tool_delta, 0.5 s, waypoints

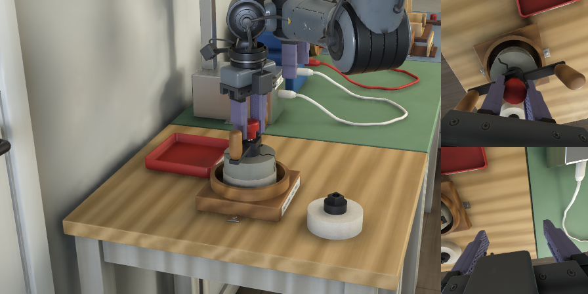R 145 459 1470, 0 100 0, 34 0 94, 94. L 39 506 1244, 0 100 0, 75 0 66, 34. Base. Camera 647, -1 40 92, 100 3 0

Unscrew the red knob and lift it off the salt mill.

R500500500 L500501500500500500512
